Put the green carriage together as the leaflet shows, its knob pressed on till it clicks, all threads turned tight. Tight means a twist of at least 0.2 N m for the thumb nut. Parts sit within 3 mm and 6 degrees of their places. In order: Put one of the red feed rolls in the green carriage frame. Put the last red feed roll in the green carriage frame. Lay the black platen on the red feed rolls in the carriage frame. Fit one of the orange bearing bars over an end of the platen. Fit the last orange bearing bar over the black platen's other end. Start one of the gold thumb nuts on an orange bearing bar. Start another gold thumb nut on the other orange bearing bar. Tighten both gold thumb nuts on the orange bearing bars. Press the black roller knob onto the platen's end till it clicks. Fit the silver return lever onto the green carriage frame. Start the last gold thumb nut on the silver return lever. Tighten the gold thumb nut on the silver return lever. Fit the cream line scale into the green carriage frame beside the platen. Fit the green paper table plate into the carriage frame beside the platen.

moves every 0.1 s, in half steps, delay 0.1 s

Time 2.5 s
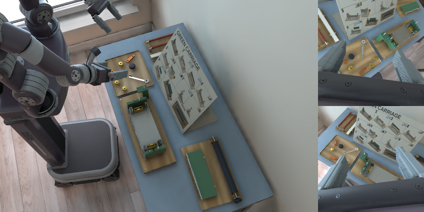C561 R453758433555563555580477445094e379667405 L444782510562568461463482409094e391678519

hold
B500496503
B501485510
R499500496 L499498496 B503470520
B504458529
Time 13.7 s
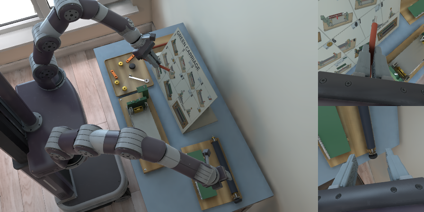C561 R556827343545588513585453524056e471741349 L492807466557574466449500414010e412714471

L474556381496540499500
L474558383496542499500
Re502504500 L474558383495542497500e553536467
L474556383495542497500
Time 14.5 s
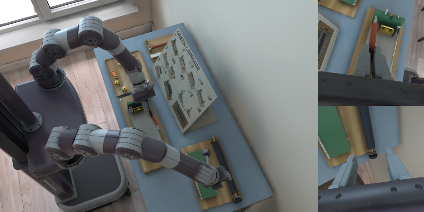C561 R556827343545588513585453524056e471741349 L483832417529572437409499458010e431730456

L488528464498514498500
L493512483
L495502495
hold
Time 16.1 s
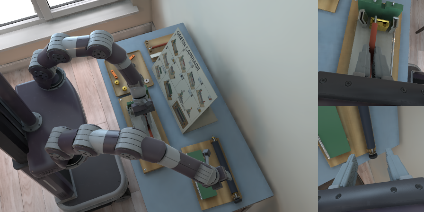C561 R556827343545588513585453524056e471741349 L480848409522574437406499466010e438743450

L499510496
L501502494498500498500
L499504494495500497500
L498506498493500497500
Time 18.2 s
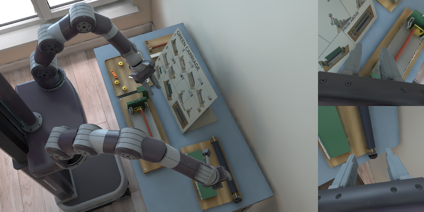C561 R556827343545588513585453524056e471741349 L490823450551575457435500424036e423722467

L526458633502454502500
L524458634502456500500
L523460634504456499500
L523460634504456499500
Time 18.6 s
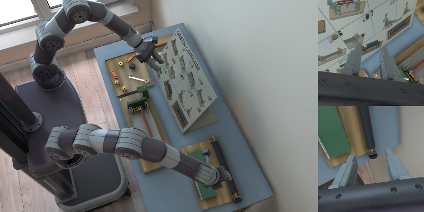C561 R556827343545588513585453524056e471741349 L495815479561575476464500407036e418719475

L524458634502458498500
L524460634501458496500
L523468634501458496500
L520484631501462496500
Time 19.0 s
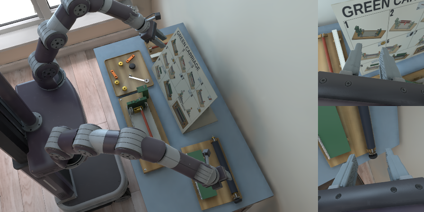C561 R556827343545588513585453524056e471741349 L501806507566575497494501400036e416719482

L518508621501466496500
L514554593501472496500
L509596565501480496500
L507616552501484496500
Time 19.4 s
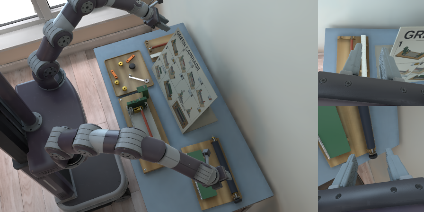C561 R556827343545588513585453524056e471741349 L505810532567573513519500402036e420727492

L504618548501486496500
L503610544501486496500
L503598540502488498500
L501574530502492498500
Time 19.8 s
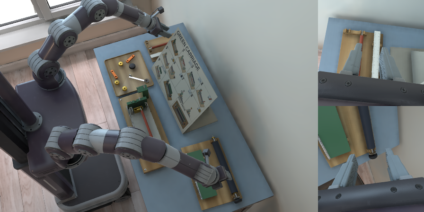C561 R556827343545588513585453524056e471741349 L507835542567572520529499404036e427747500

L499548520502494498500
L498520511
hold
L498498500
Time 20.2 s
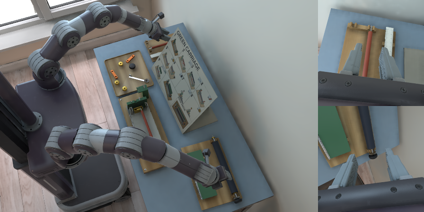C561 R556827343545588513585453524056e471741349 L507847547566571523533500406036e429758503

hold
L500502500
L504516501
L509534505
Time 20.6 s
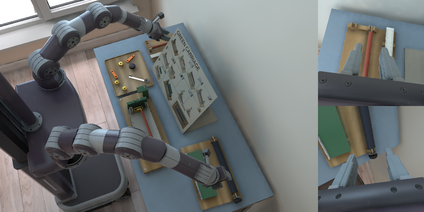C561 R556827343545588513585453524056e471741349 L508847547566571523533500406036e429759503

Re502504500 L511550506500498500500e515550508
L509558505e515556506
L504548501
L500528502
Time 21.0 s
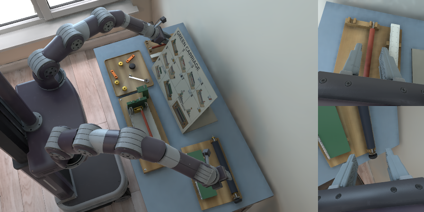C561 R556827343545588513585453524056e471741349 L510857548566571523534500406036e432769504

L498510500
L496506499
hold
hold
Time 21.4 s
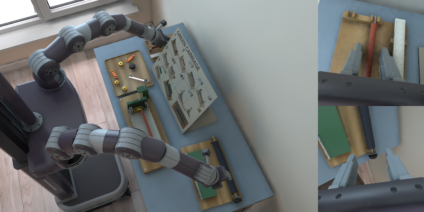C561 R556826343545588513585453524056e471741349 L511862548566571524534500406036e432773504

L498500500500500500464
hold
hold
hold
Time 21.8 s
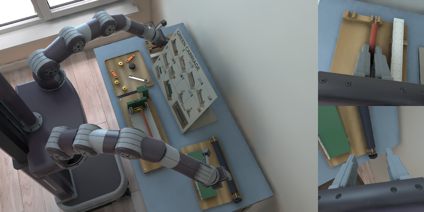C561 R556827343545588513585453524056e471741349 L511862548566571524534500406010e432773504

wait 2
L495470495
L494436489500502500500
L494406475500506500500
L489388461500510500500
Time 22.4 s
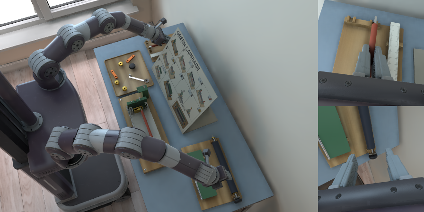C561 R556827343545588513585453524056e471741349 L510856548566571524533500406010e431767503

L486380454500512502500
L488380451500512502500
L488380453500512502500
L488380453498512502500
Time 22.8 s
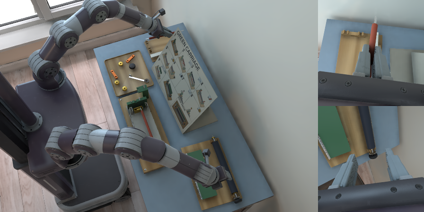C561 R556827343545588513585453524056e471741349 L508831539568571519526501404010e427744498

L486380454498512502500
L486382452500514502500
L484388444500516502500
L483400434498518502500
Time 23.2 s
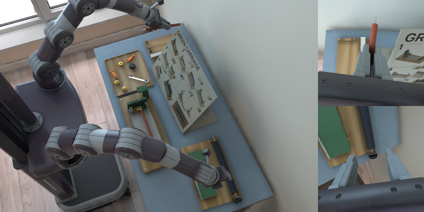C561 R556827343545588513585453524056e471741349 L506805529568572513517502402010e419725489

L477432409499524504500
L471466385501532504500
L469498377500536502500
L469524377498538500500
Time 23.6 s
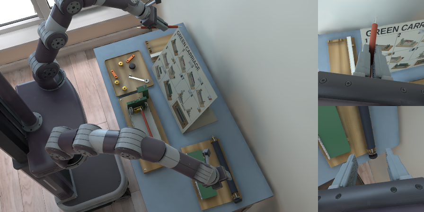C561 R556827343545588513585453524056e471741349 L502790509568573502500503400010e410713478

L470542381498538500500
L468550384498536502500
L468554382498536500500
L468556382498538500500
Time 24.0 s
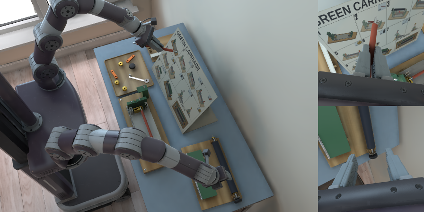C561 R556827343545588513585453524056e471741349 L496799483565574484474503404010e409711472

L466554384498540500500
L466554384496540501500
L464556384496540499500
L464556384498542498500
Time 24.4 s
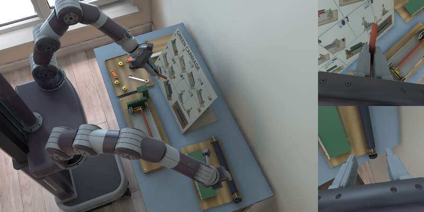C561 R556827343545588513585453524056e471741349 L489811458558574466447502415010e414715467

Re502504500 L465554386498544498500e548530472
L465554386496544499500
L465554386494542499500
L463554389496542499500
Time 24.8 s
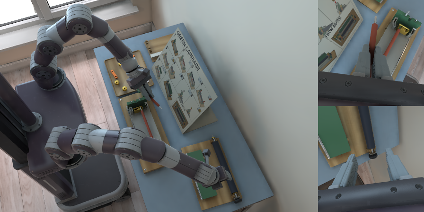C561 R556827343545588513585453524056e471741349 L483824433544573448424501436010e423721460

L465552400496540499500
L470548418496534499500
L478538443496522499500
L486528464498514498500
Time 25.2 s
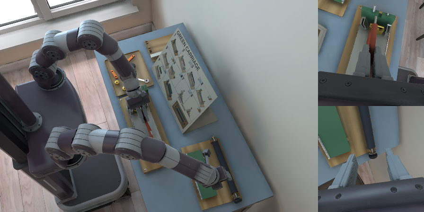C561 R556827343545588513585453524056e471741349 L476836411528572436408500460010e432731451

L491514483
hold
hold
hold
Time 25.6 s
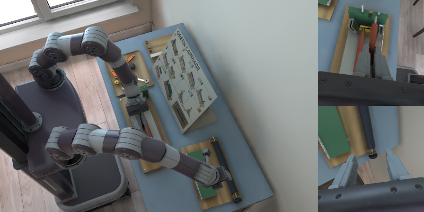C561 R556827343545588513585453524056e471741350 L475840406525571434406500466010e434735448

L498514502502500502500
L497534505507500503500
L495542505507500503500
L496542503504500501500
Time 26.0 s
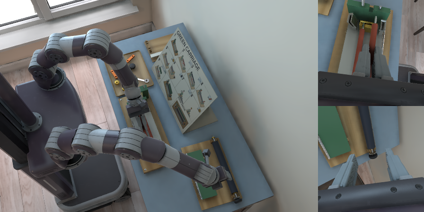C561 R556827343545588513585453524056e471741349 L475845406523573436406500466010e436738448

L496534501
L496522501
L500510498
L501504494498500500500
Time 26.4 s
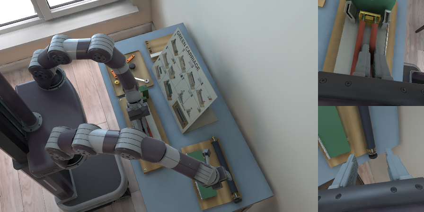C561 R556827343545588513585453524056e471741349 L474852406523574437406500466010e439744447

L499502494494500499500
L498502498491500495500
hold
hold
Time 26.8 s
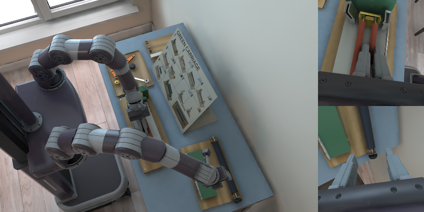C561 R556827343545588513585453524056e471741350 L475853406524571434406500466010e440746447

hold
hold
R499514518 L498498500498500500510
R502530536498500500500 L498494500500500500507
R504544550 L498466500
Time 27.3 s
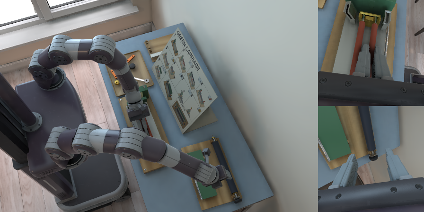C561 R556829345545588513585453524056e471742350 L475852406524571434406499466018e440746448

R508550560 L500442500
R507554564 L498440500
R506554562 L496456501
R511556553 L498476500
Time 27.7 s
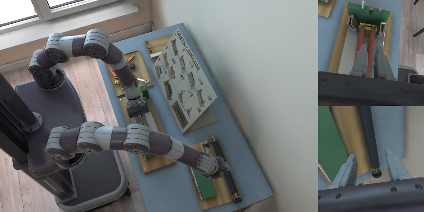C561 R558841358544589512585454524056e475748357 L475842405524571434406500465017e436738448

R517558544
R525562528 L498498500
R527562516
R521544507
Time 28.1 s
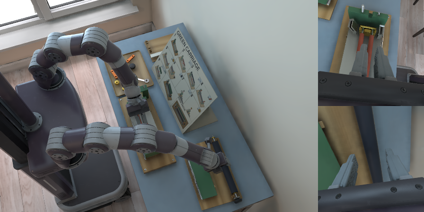C561 R563855366544589512586454524056e480761362 L475840405524571434406500465017e434735448

R513524504
R505508503
R500502502
L498498502
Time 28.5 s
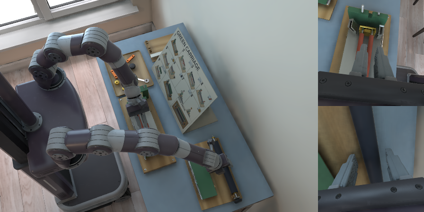C561 R566860367545589512585454524056e482770362 L475840405524571434406500465017e434735448

hold
hold
R498498500500500500460
R498498500500500500460
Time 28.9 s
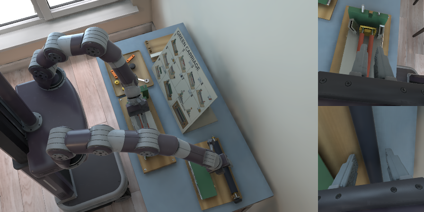C561 R566861367545589512585454524056e482771362 L475840406524571434406500466017e434735448

R498496500500500500460
R498496500500500500490
R498496500500500498490
R498496500500500498490
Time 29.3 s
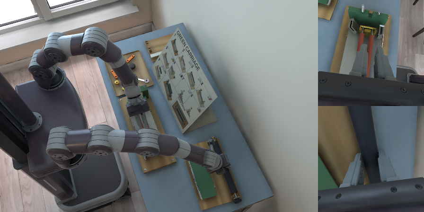C561 R566861367545589512585454524030e482771362 L475840406524571434406500465017e434735448

hold
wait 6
R496494501
hold
hold
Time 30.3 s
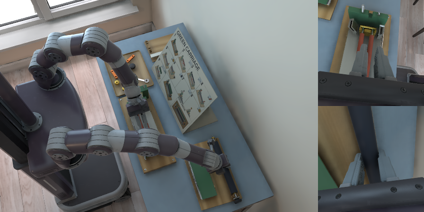C561 R566861367545588512585453524030e482770362 L475840405524571434406500466017e434735448

hold
R493468505498496500500 L493472517500496500540
R483440509494486501500 L487448541500490500540
R455418524484464503500 L476448575502482500540
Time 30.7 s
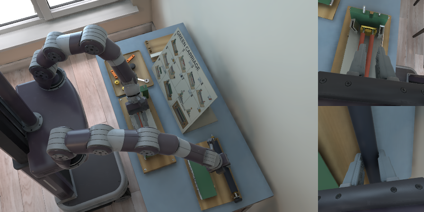C561 R565857367544589512585454527030e482768363 L475836408525571435407500463038e433733449

R427410539474444504500 L467456605504474501516
R415408547470432505500 L465460619505468503500
R413410547470426505500 L466462623503464504500
R413412547473424507500 L466472623505462503500
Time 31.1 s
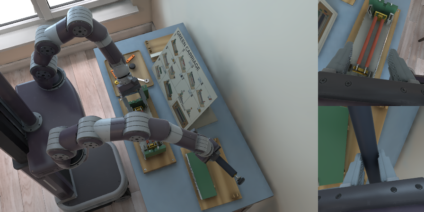C561 R550838375537592513564465568030e475746366 L468827431537573443417500445069e422722460

R410414545473424507500 L466484621505462503500
R410418545474420504500 L467498617505462503500
R409424550475416506500 L470510609505464503500
R407430550475414506500 L474514586503472504500
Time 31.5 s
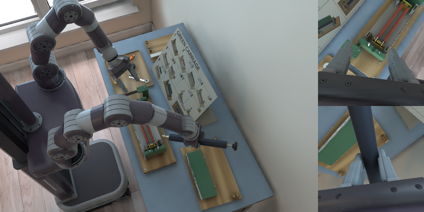C561 R531821385527596512514483598030e461727371 L461824457550575457435500424069e411716472

R409432548477414506500 L481510558503480504500
R408438546481412505500 L490506528
R410452544483412505500 L495502509
R412492543483412507500 L498498500502498500500
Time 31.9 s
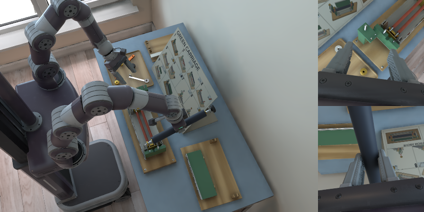C561 R511808395517598510450500587030e447715376 L458827468554576464445499417069e408717478

R414532545485412507500
R416552543487412506500
R416556541489412506500
R416556541489410506500
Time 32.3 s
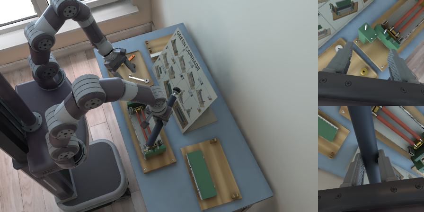C561 R493815404507600506407505537030e440712380 L458827468554577465446500416069e408717478

R419556538491414506500
R434564529493430505500
R451572520495448505500
R470562513497466505500
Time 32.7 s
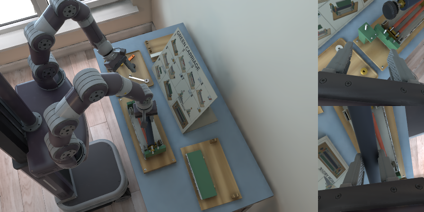C561 R478829412501600500402501479030e440716388 L458826468554577465446500416069e408717478

R481542507498480502500
R490520502500490500500
hold
hold
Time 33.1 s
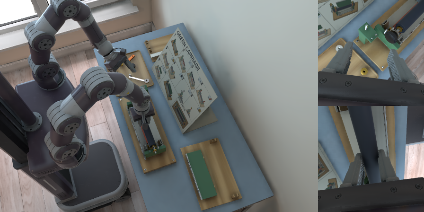C561 R475837413500600499406500466030e444721393 L458827468554577465446500416069e408717478

hold
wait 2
R498498498
R500500498 L500500498
hold
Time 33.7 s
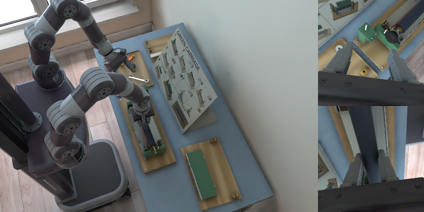C561 R475838413500600499406500466030e444721393 L458827468554577465446500416069e408717478

hold
hold
R497506505502500500500
R495516509
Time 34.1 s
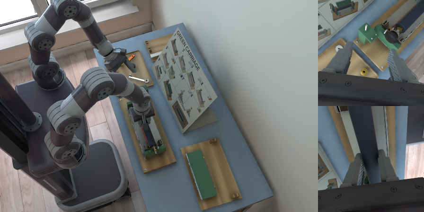C561 R475838413500600499406500466030e444722393 L458827468554577465446500416069e408717478

R497522509
R499522506
R498518502
R498514500
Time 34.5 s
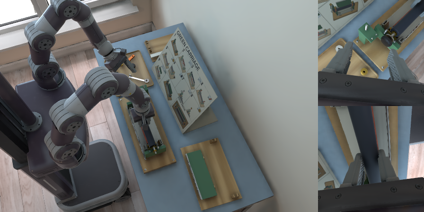C561 R475844415500600500406500466030e446725396 L458827468554577465446500416069e408717478

R498514498
R498514498
R500514498
R500512498
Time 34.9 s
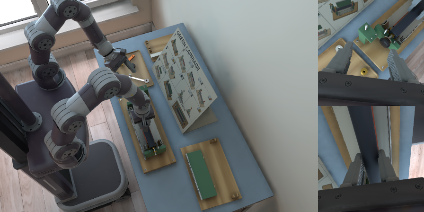C561 R474847415500600500406500466030e448728397 L458827468554577465446500416069e408717478

R498508498500500500500
hold
hold
hold
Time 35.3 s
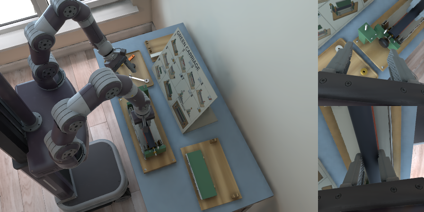C561 R475849415500600500406500466030e449729398 L458827468554577465446500416069e408717478

R498500498500500500510 L482494525500484500524
R498494498500500500508 L465490555500466500500
R498460498500498500500 L448486580500452500500e450482518
R500426498496492499500 L437484596500442502500
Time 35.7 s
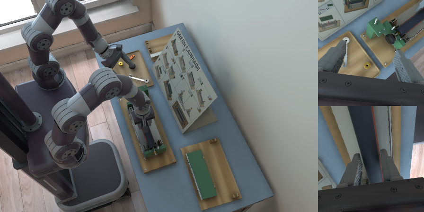C561 R474847415500600500406500466038e449729398 L453826476559576474461499408093e404716479

R510426496482464489500 L433486598502440502500
R522440496466436481500 L438488591502444502500
R532446499461424472500 L451490573500456502500
R537448502463420464500 L466492550500468502500
